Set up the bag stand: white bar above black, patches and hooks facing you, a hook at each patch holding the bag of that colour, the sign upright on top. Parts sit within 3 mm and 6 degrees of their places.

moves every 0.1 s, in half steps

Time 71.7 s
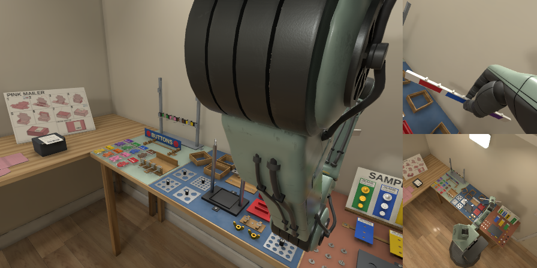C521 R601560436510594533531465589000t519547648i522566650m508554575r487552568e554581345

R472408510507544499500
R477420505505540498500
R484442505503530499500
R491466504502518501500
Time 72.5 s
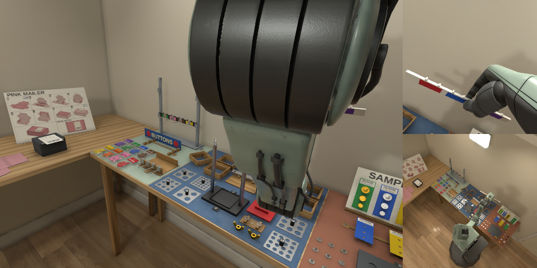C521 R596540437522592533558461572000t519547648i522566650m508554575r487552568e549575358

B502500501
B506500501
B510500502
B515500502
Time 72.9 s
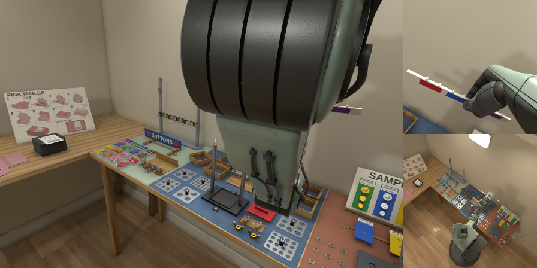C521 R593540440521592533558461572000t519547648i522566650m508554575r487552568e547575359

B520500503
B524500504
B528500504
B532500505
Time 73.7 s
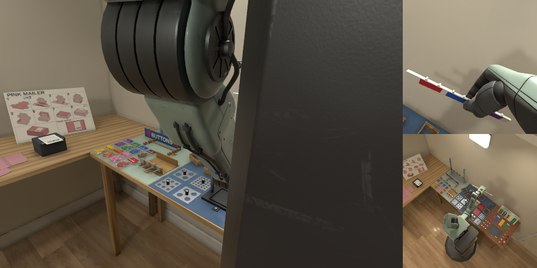C521 R568540460520592533556461573000t519547648i522566650m508554575r487552568e524575379

B550500508
B553500508
B556501509
B558501509
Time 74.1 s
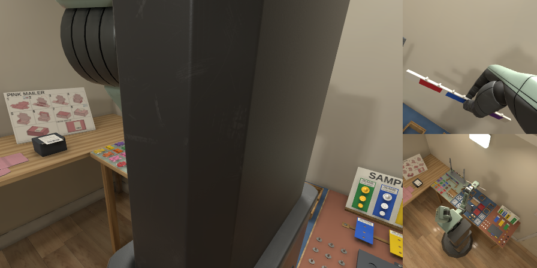C521 R543540479519592534553461575000t519547648i522566650m508554575r487552568e504575394

B560501508
B561500508
B562501508
B564501510
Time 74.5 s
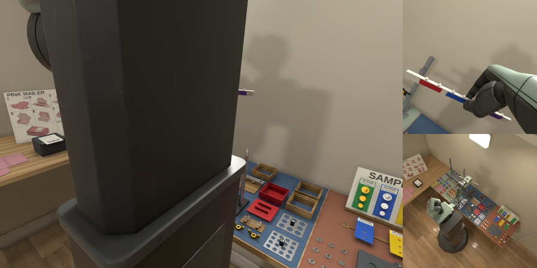C521 R516540497518592534551461577000t519547648i522566650m508554575r487552568e480575411

B565501509
B565500508
B565501509
B565501511
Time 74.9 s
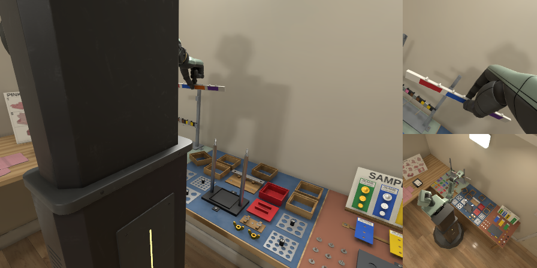C521 R492540514518592535549461578000t519547648i522566650m508554575r487552568e454575429

B564501509
B564500508
B562500509
B561501510
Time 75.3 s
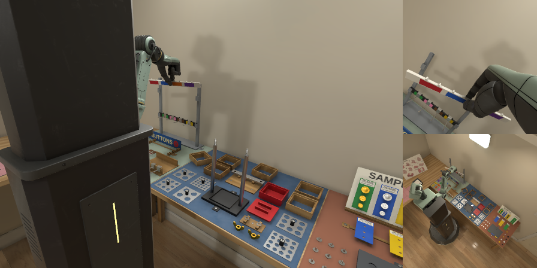C521 R460540534517592535546461580000t519547648i522566650m508554575r487552568e429575446

B559501510
B557500507
Rt504517493 B554500507
B551500508
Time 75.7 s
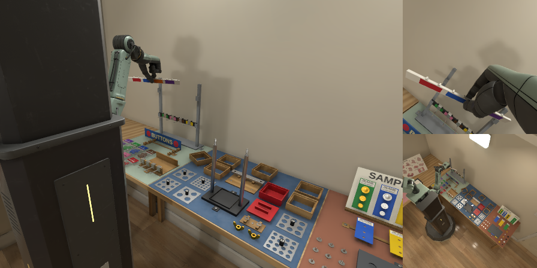C521 R434540548516592536544461581000t520547648i522566650m508554575r487552568e405575460

B548501508
B545500507
B542500505
B538500506
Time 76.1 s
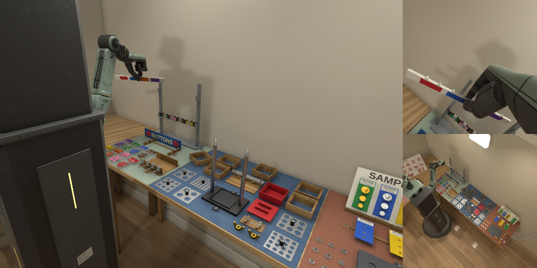C521 R414540560515592536543461582000t520547648i522566650m508554575r487552568e386575471

B535500506
B531500505
B526500504
B521500504
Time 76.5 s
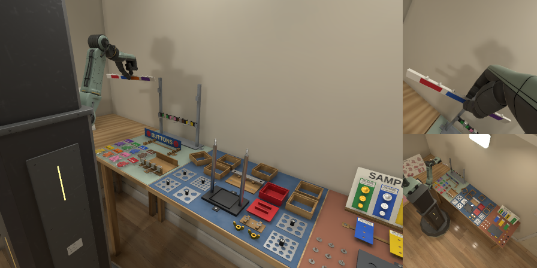C521 R401540567515592536542461582000t520547648i522566650m508554575r487552568e373575478

B517500503
B513500502
B508500501
B504500500
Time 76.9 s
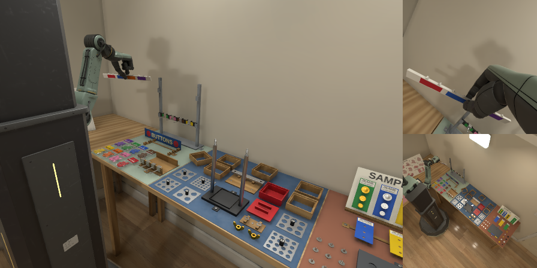C521 R395540569514592536541461582000t520547648i522566650m508554575r487552568e367575481

B501500495
B500500484
B499500471
R503500499 B500500459
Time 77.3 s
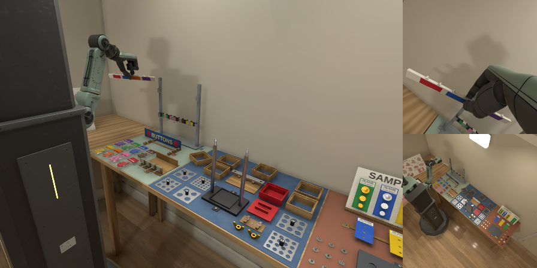C521 R406540567517592535546461580000t520547648i522566650m508554575r487552568e370575481

B500500451
B500500445
R501498498 B500500444
B500500445
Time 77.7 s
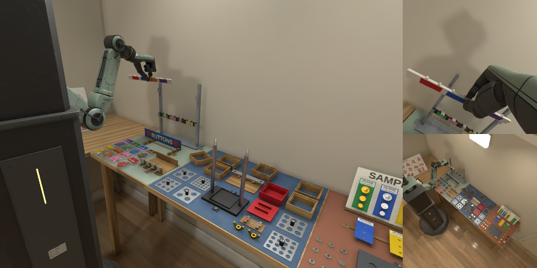C521 R433540557522592532559461571000t520547648i522566650m508554575r487552568e383575479

B500500449
B500500456
B500500466
R497500501 B500500478
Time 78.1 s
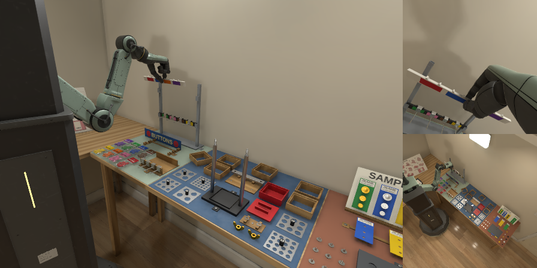C521 R450540548526592529567461563000t520547648i522566650m508554575r487552568e393574476

B500500490
R496500503
hold
hold
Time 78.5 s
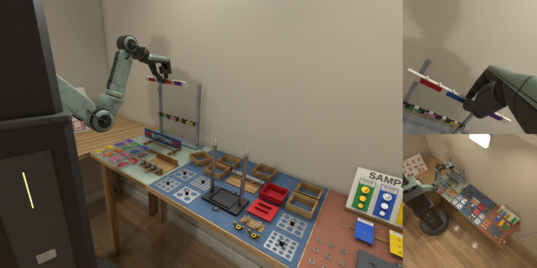C521 R452540547526592529568461562000t520547648i522566650m508554575r487552568e394575475

hold
R512504516495500504500
R524510536489500508500
R533520552482500513500
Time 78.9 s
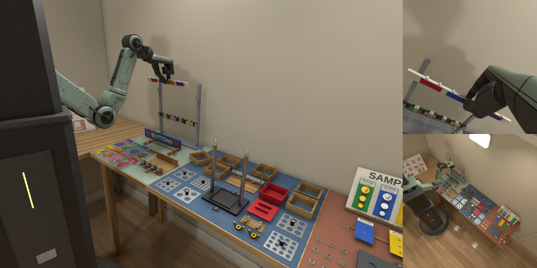C521 R456542552522595523569468564000t520547648i522566650m508554575r487552568e396571478

R540528561477500517500
R540530556476502519500
R535528549476502519500
R527522538481500515500
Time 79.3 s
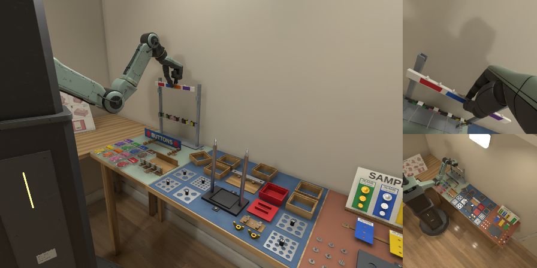C521 R463549563508600504573491568000t520547648i522566650m508554575r487552568e402557488

R520514527488500509500
R509506512495500504500
R503500504
R500500500500500500500
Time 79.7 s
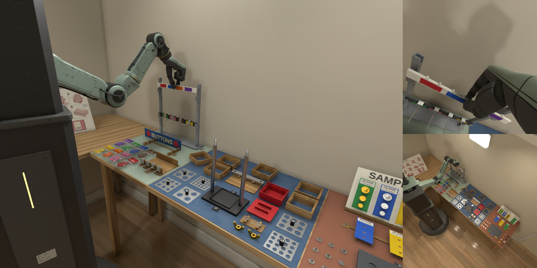C521 R465551566504600500573497568000t520547648i522566650m508554575r487552568e405551491

hold
hold
R503502504504498497500
R507506508506498494500
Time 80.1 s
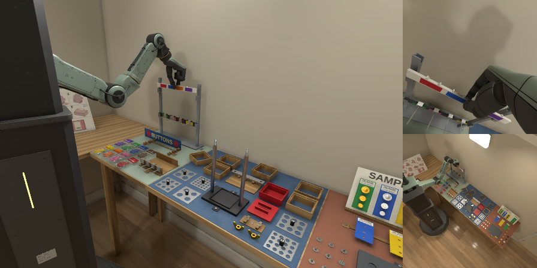C521 R466551567505600502573495569000t520547648i522566650m508554575r487552568e405552490

R509512512507498492500
R508514511507498492500
R502514508
R496512507
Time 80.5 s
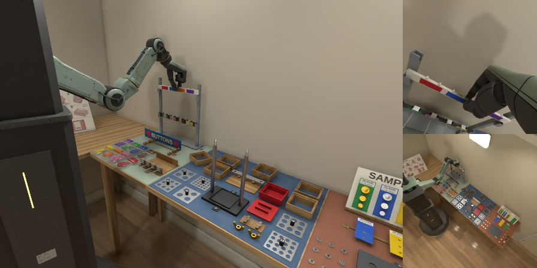C521 R467555569509599505572490569000t520547648i522566650m508554575r487552568e403555489

R495512504502500501500
R497512501504500502500
R498514499503500504500
R500516500503500504500
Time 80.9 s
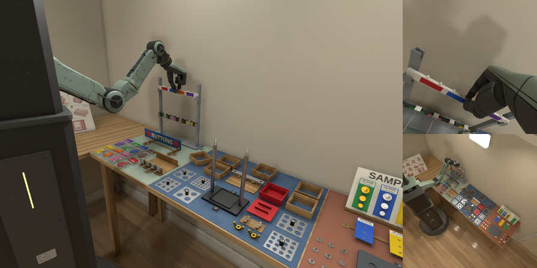C521 R467557569508599507572490569000t520547648i522566650m508554575r487552568e403557488

R500518500
R501516498
R501510498
hold
hold
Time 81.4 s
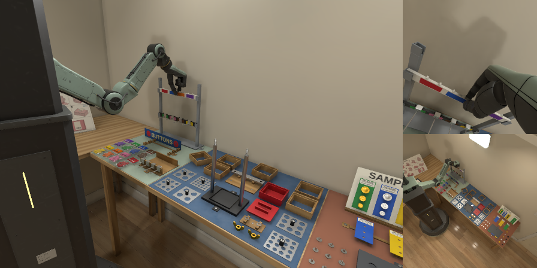C521 R467560569507599507572490569000t520547648i522566650m508554575r487552568e402558487

Rt502511497i502490497
R501502498t500502500i500498500
Rt500499500i500501500
hold
Rt500499499i500500499
R500502500i500501500
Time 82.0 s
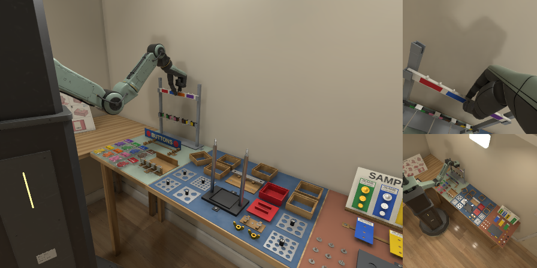C521 R467560569507599507572490569000t520545648i522568650m508554575r487552568e403558486

R497500501t500496500i499504500
Rt500493501i499507500m500500502r500498505
Rm500497506r500497508
Ri500503500m500498509r500497508
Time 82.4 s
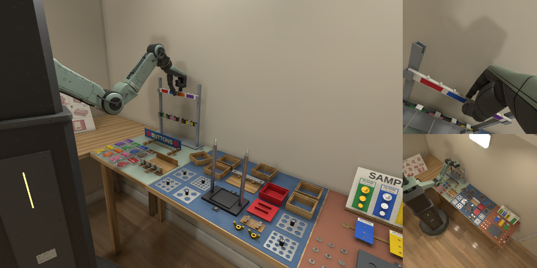C521 R467561569507599507572490569006t519539648i521574650m508553578r487550572e402559487

R500492500m500499505r500499506
R500474500m500498505r500500504
R499462497m500499504
R498460487
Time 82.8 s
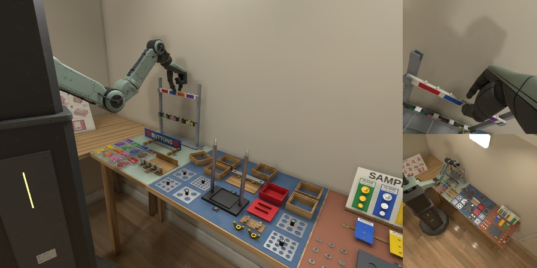C521 R467555568507599507572490569006t520538649i521575650m508551586r487549579e403556488

R493468471499498502500m500501502r500500501
R487480445498498504500m500501502
R480496423
R474512410496500503500m499501502
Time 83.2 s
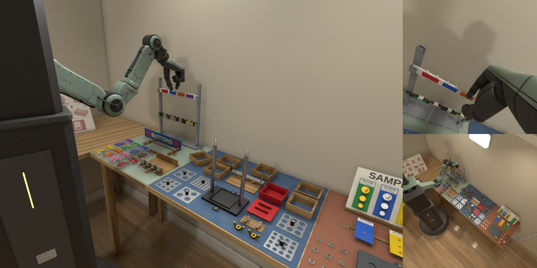C521 R464551557506600507571491569006t520538649i521575650m508552588r487549580e404560484

R471524407
R471534407496498503500
R472542409495498504500
R472548414
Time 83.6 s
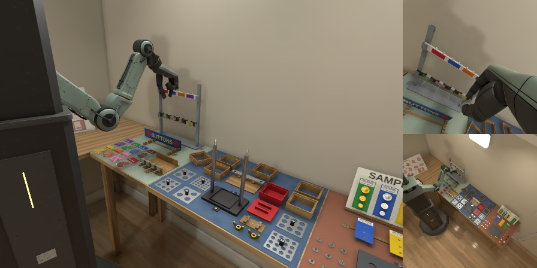C521 R457559535505600505571493570007t520538649i521575650m507552590r487549580e401572472

R471552416496500503500
R469558419495498504500
R468562421
R469566424496500503500
